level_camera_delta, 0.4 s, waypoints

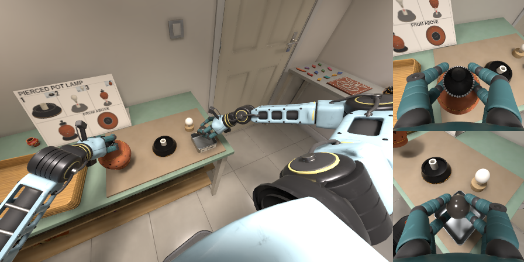R 36 512 460, -68 69 25, 35 0 94, 22, tips 19 -20 130, 19 18 130, -19 19 131, -19 -20 131. L -345 432 329, -11 62 77, 99 0 14, 32, tips 19 24 131, 19 -24 131, -19 -28 132, -19 28 132. Base. Camera 629, 0 75 66, 100 0 0

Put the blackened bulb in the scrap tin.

R501504501501501502485t500510497i501485494m501482493r501518493 L500499499500500500501t500500500i500500500m500541482r500459481 B500500500
